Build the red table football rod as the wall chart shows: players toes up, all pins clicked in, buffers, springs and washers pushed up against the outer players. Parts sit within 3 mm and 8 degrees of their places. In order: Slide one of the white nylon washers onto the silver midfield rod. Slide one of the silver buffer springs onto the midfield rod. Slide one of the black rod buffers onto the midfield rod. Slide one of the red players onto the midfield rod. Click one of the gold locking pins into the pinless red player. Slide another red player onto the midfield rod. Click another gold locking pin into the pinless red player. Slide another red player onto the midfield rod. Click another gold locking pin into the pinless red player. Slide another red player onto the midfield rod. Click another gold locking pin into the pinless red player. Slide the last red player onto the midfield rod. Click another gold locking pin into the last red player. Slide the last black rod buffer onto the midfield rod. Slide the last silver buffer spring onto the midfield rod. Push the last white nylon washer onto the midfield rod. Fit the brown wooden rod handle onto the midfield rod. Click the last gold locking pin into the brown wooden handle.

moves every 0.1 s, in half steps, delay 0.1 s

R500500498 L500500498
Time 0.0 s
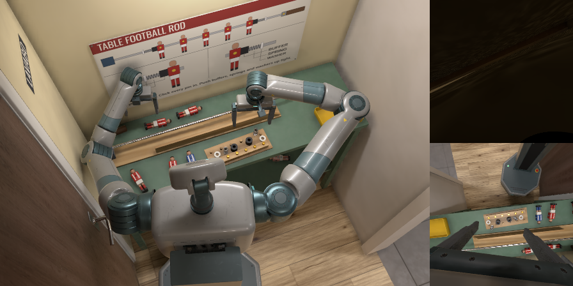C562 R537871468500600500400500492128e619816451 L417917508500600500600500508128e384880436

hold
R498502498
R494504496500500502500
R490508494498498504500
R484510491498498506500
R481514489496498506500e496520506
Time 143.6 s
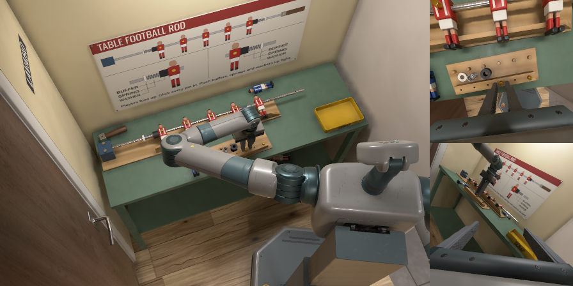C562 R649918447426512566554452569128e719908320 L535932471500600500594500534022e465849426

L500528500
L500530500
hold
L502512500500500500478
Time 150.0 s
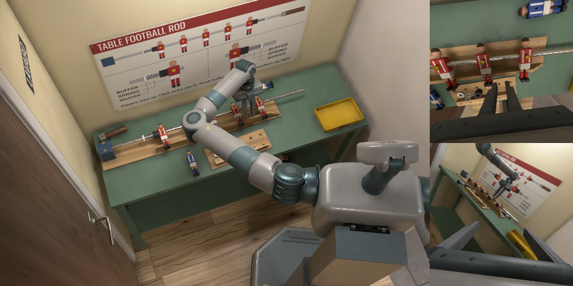C562 R649918447426512566554452569128e719908320 L537921503513595471593498538022e483852453

L429518356443494477500
L434528369449494481500
L444538387459496484514
L462548422
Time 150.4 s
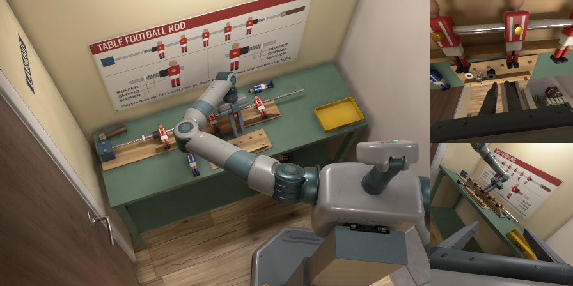C562 R649918447426512566554452569128e719908320 L526924481525580446591499541022e476854443

L478550453486498495500
L491538480
L496522492498500500500
hold
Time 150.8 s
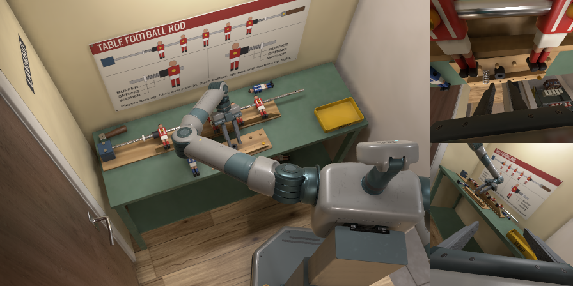C562 R649918447426512566554452569128e719908320 L522931474529574439591500542036e474857439

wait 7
L502500500
hold
hold
hold
hold
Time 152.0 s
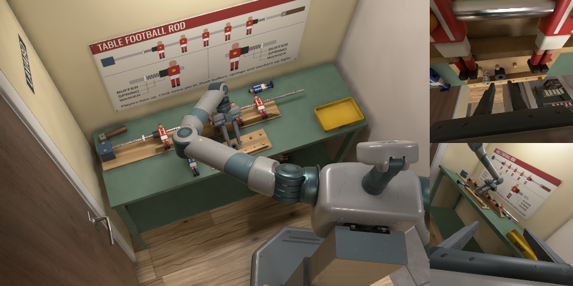C562 R649918447426512566554452569128e719908320 L522932474528574439591500542036e475857439

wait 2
L502510498
L502520500
L502530500
L500532500
L500534498
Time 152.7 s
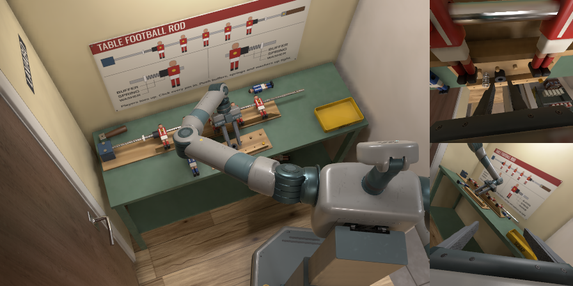C562 R649918447426512566554452569128e719908320 L523935474528574439591500542036e476859440

L500532498
L500524498
L500512498500500500464
hold
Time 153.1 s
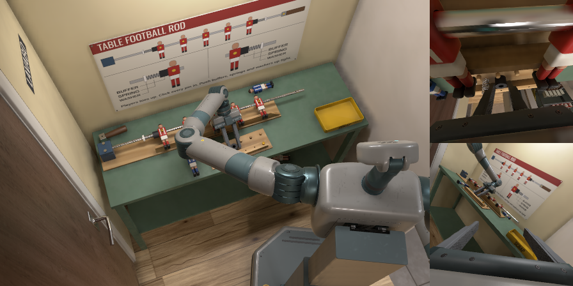C562 R649918447426512566554452569128e719908320 L522939474528574439591500542036e477861440

hold
hold
L502496498
L502478498
L502452500502500500500
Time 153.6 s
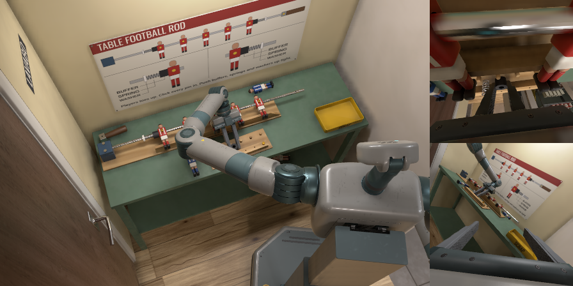C562 R649918447426512566554452569128e719908320 L522940474528574439591500542030e477861440

L510418506506504494500e478456493
L521392515513508485500e476452493
L548386538525518471500e486460501
L577396560538528458500e498474510
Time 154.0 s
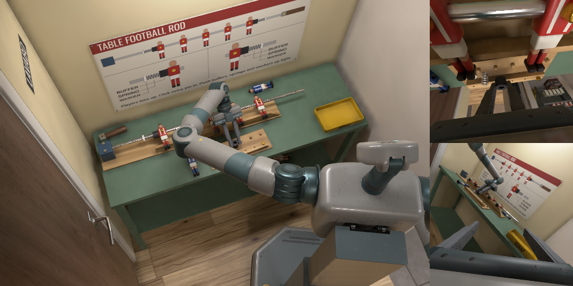C562 R649918447426512566554452569128e719908320 L524929475529575441591496540030e474856439

L606426583551536448500e515496525
L625456600557540445500e528512535
L633480609563542447500
L637492613567542449500
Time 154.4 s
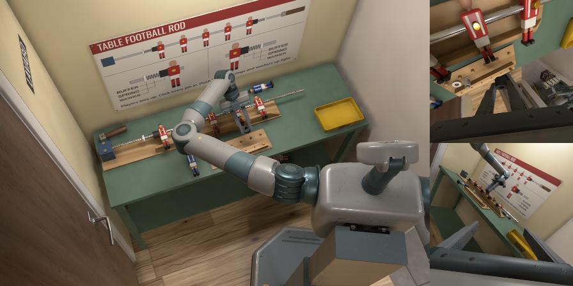C562 R649918447426512566554452569128e719908320 L538916487539579454592466519030e475854442

L639500613572542454500
L639502613576542458500
L638502615578542462500
L636502615580542468500
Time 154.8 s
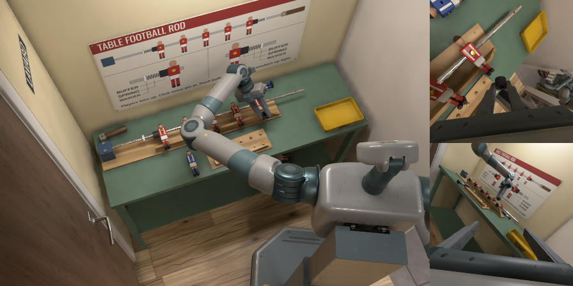C562 R649918447426512566554452569128e719908320 L560915505552581473579442480030e483860449

L636502615581542472500
L636502615583540476500e566542539
L634502615587538480500e570540540
L634502615587538486500
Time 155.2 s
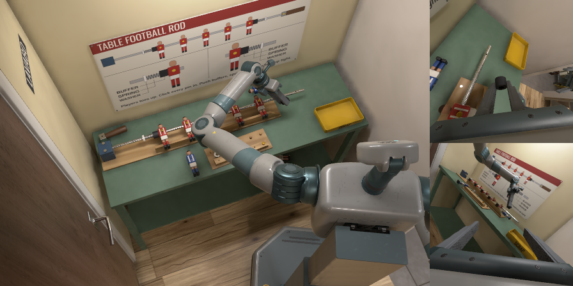C562 R649918447426512566554452569128e719908320 L582915524562578494559448439030e494867457

L632508615587534490500
L629520611582532494500
L611546596566524497500
L588568574548516500500
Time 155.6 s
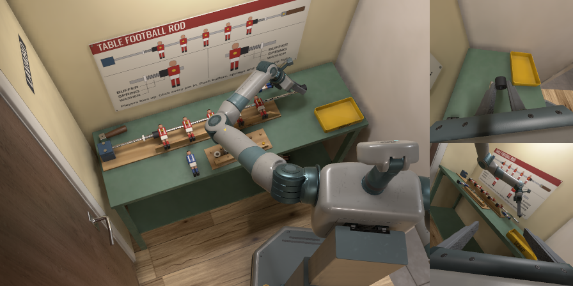C562 R650918447426512566554452569128e719908320 L603917542569571515540480411030e507873463

L556580547528506501500
L529578523
L510556508
hold
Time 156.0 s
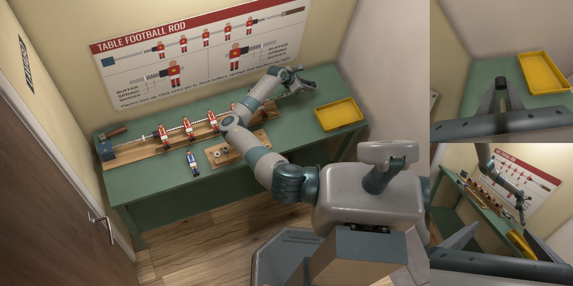C562 R650918447426512566554452569128e719908320 L615929552570567525534499406030e520882465

hold
hold
hold
hold
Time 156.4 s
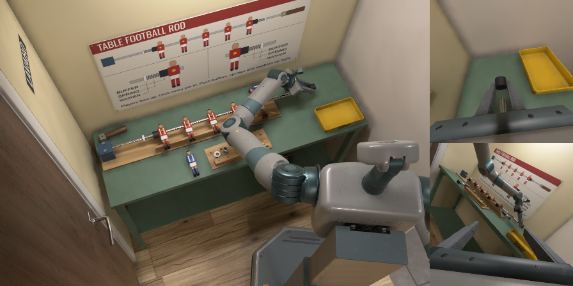C562 R650918447426512566554452569128e719908320 L615931552570567525534500406030e521882465

hold
hold
L498498496
hold
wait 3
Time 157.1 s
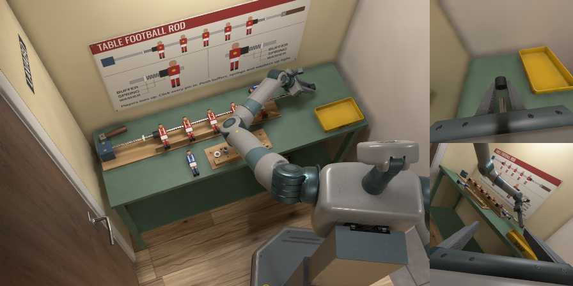C562 R650918447426512566554452569128e719908320 L615931552570567525534500406030e520882465

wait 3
L482500493
L467500488
L457498484
L461498484
L461498484
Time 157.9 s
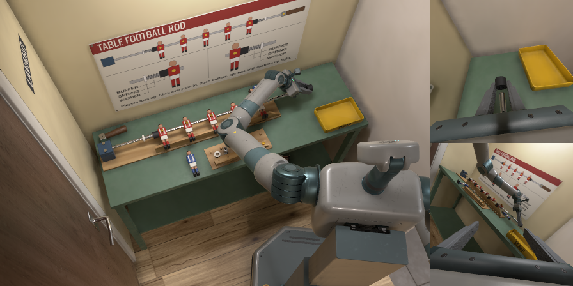C562 R650918447426512566554452569128e719908320 L611931551570567525535500406030e517882463

L457500482e463494482
L437500475e445492471
L414500468e432490461
L398500461e422490450
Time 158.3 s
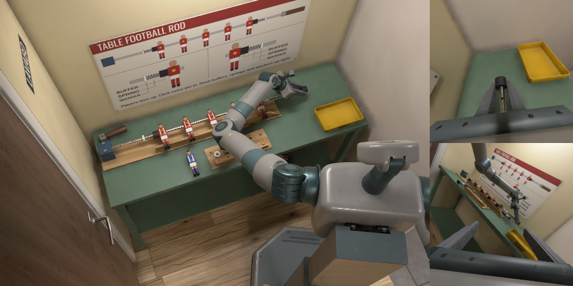C562 R650918447426512566554452569128e719908320 L602931548570567525535500406030e508881458

L394498459e423488446
L404498463e432488451
L421498468500502500500e446488459
L449500479
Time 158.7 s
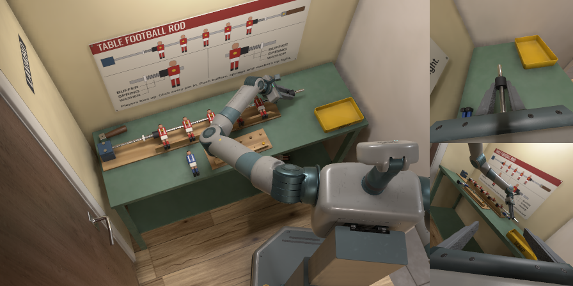C562 R649918447426512566554452569128e719908320 L586931542570567525535500406030e497879450

hold
hold
hold
hold
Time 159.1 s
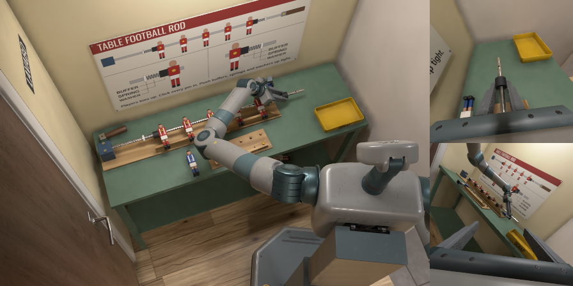C562 R649918447426512566554452569128e719908320 L581931540570567525534500406030e495879449

L500500498500500500510
hold
hold
L500498498
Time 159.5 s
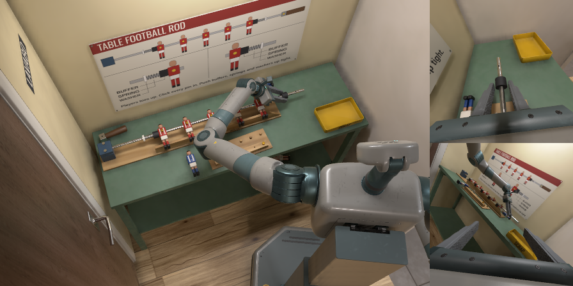C562 R649918447426512566554452569128e719908320 L581931540570567525534500406040e494879448

L500494498
L498468496
L493440490496496500500
L470422466478488497500
L445420439454478496500
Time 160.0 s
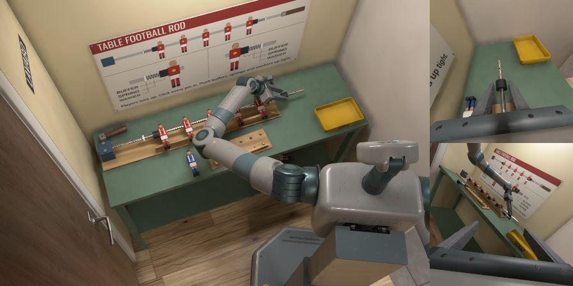C562 R649918447426512566554452569128e719908320 L580924539570568524536497407040e491876448

L424438418434468495500
L413460406420462496489
L409484399412456500500
L407494397410454504500e451448470
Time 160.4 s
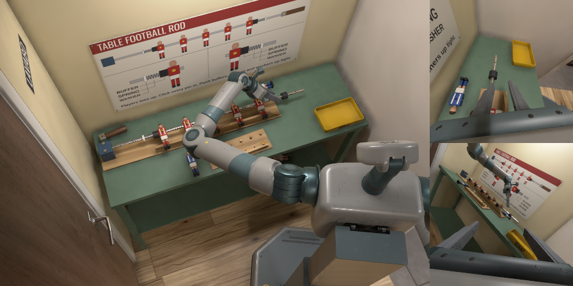C562 R649918447426512566554452569128e719908320 L567916525568573511553462424029e482867443

L407498397410452508500e455448472
L405500397409452514500
L403500395411450518500
L403500397413450522500
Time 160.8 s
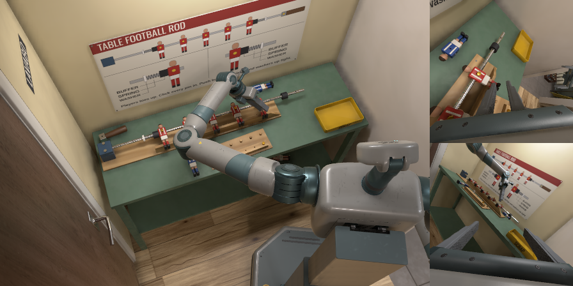C562 R649918447426512566554452569128e719908320 L552916509563577491571438467029e475859438

L403500397415448528500
L403500397416448532500
L403500397418448536500
L403500397420448540500
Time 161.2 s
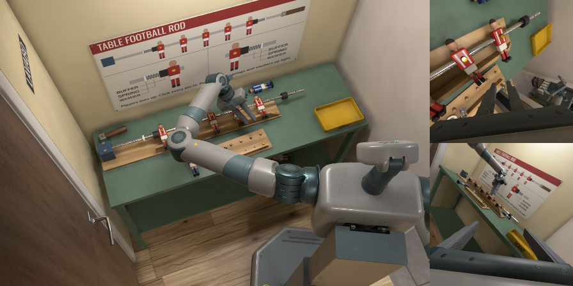C562 R649918447426512566554452569128e719908320 L538916495557578475582444511029e471854434

L401506397422448544500
L403514399426450548500
L409534405436458545500
L418554416450466538500
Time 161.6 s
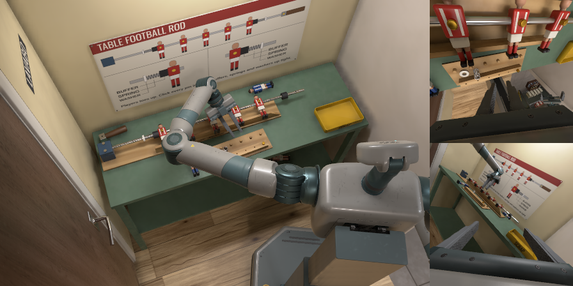C562 R649918447426512566554452569128e719908320 L521918478547576455581482556029e466849428

L443566439469480524500
L466568464483490515500
L487548483
L496528494
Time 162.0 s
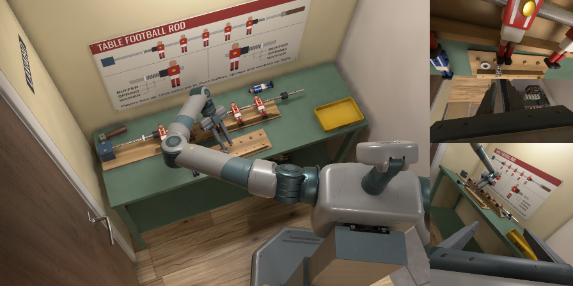C562 R649918447426512566554452569128e719908320 L513928470543574449577499564029e466851427

hold
hold
hold
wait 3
L502500500
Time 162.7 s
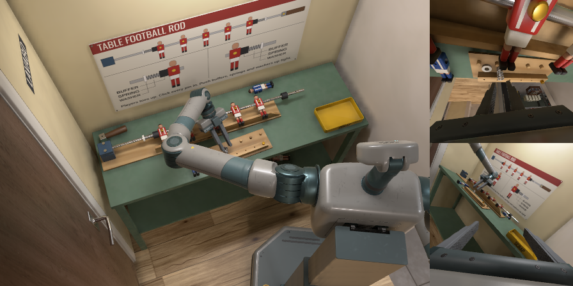C562 R649918447426512566554452569128e719908320 L513929470543575449577500564029e466852427

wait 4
L502498498
hold
hold
hold
L502510498
L504522498
L504530498e506508506
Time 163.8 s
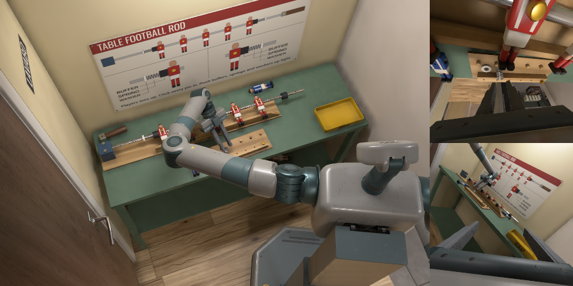C562 R649918447426512566554452569128e719908320 L514930470543574449577500564029e466852427

L502532498e506508506
L500532498e506508506
L500532498
L502524498
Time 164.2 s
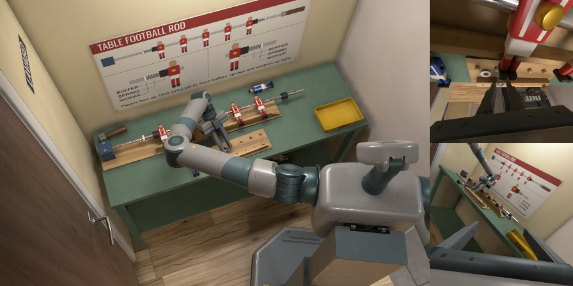C562 R649918447426512566554452569128e719908320 L514935470543574449577500564029e467853428

L502514500500500500471
hold
hold
L500500498
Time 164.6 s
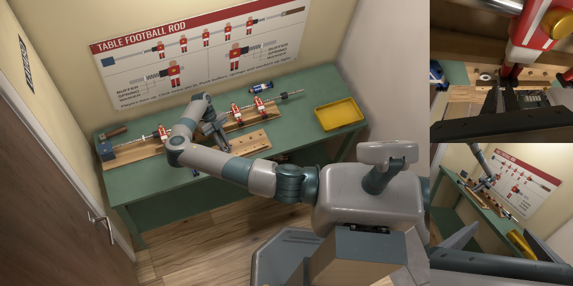C562 R649918447426512566554452569128e719908320 L514937470543574448577500564019e468855429

L500496498
L500478498
L502452500502500498500
L510418506506504494500
L521394515513508489500
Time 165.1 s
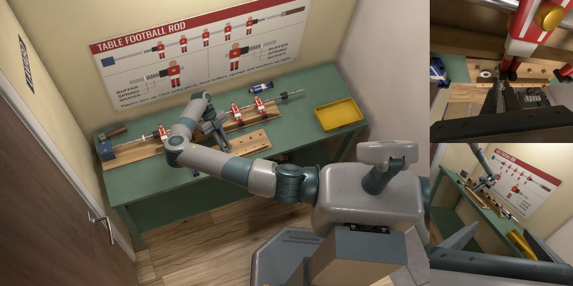C562 R649918447426512566554452569128e719908320 L514933470543575449577500564019e467853428

L546388534525518479500
L575396558538528468500
L602426579550538460500
L621456594560542457500
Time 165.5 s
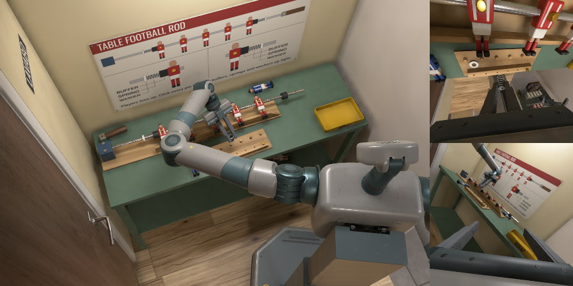C562 R649918447426512566554452569128e719908320 L522916477547576455582481554019e465848427

L631482603566546459500
L635496607570546461500e541536556
L637502607572546464500
L637504609574546468500
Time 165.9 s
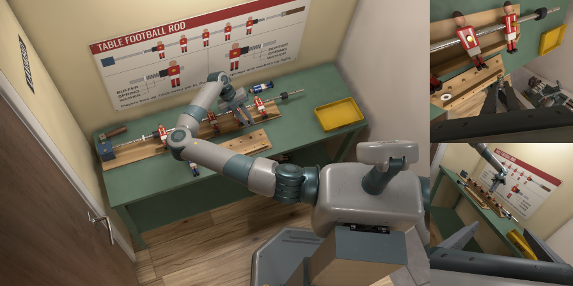C562 R649918447426512566554452569128e719908320 L542913493555578470584449519019e471853435

L637504609576546470500
L635504609577546474500
L635504609579544478500
L635506609579544482500
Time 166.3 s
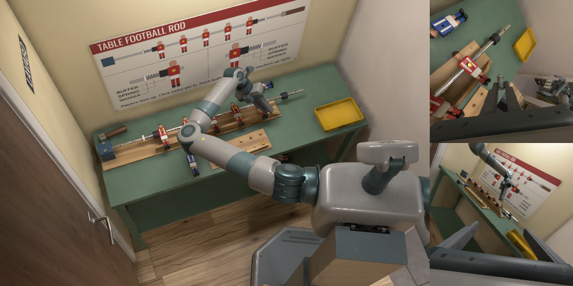C562 R649918447426512566554452569128e719908320 L564914510562577486573437474019e480860444

L635506609581544486500e573544556
L635506609583542490500
L633504609584542494500
L633504609584540498500
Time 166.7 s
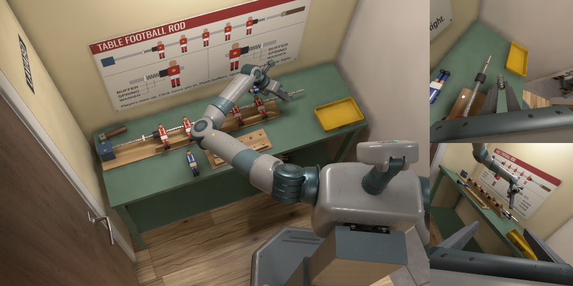C562 R649918447426512566554452569128e719908320 L585915528567574503556452433019e492868454

L631512609580538500500
L627526604574534504500
L610550588558526505500
L587572568542516504500
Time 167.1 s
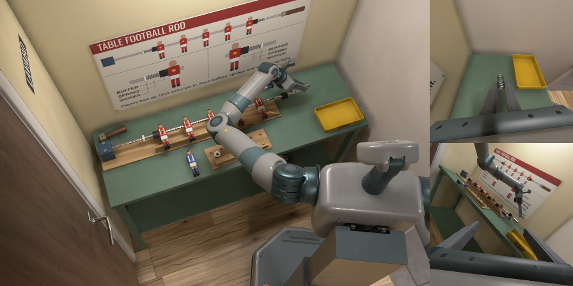C562 R650918447426512566554452569128e719908320 L606917545570569519539486409019e507874463

L554582543
L527578521512502501500
L508554506
L502530500
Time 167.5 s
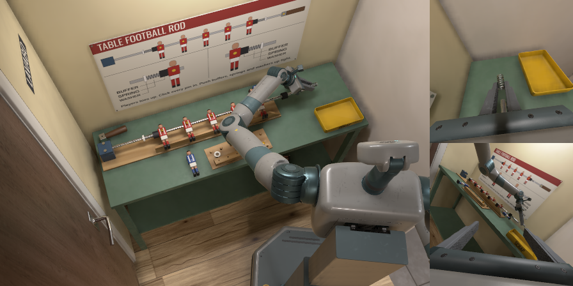C562 R650918447426512566554452569128e719908320 L615929552570567524534499406019e519881466

hold
hold
hold
hold
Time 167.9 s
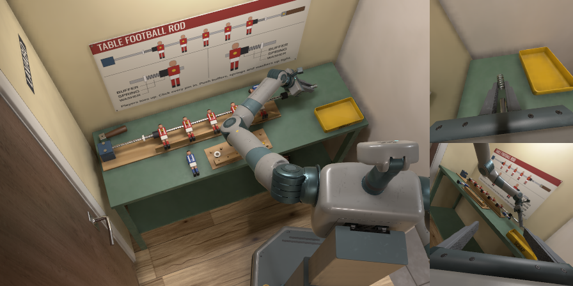C562 R650918447426512566554452569128e719908320 L615931552570567525534499406019e521882465

hold
hold
L498498496
hold
hold
L498500498
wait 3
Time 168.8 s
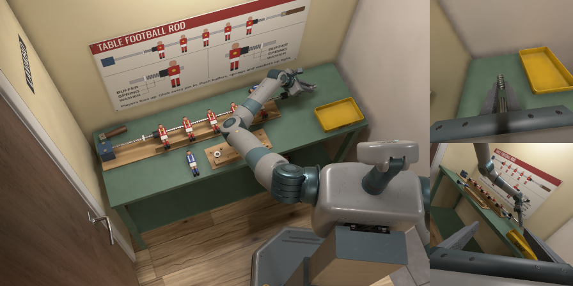C562 R650918447426512566554452569128e719908320 L615931552570567525534499406019e520882465

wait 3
L486500493502500500500e484494495
L473502487
L465500484
L467500484
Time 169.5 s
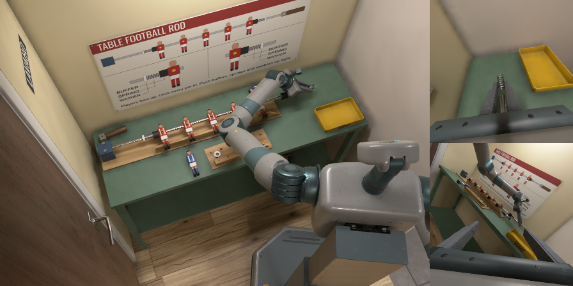C562 R650918447426512566554452569128e719908320 L612931551570567526534500406019e519882464

L469500488
L467500486
L453500480
L437500475
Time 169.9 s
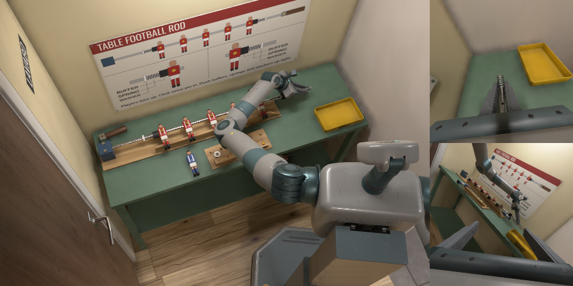C562 R650918447426512566554452569128e719908320 L606931549570567526534500406019e513882461

L431498473
L437500475
L459500482
hold
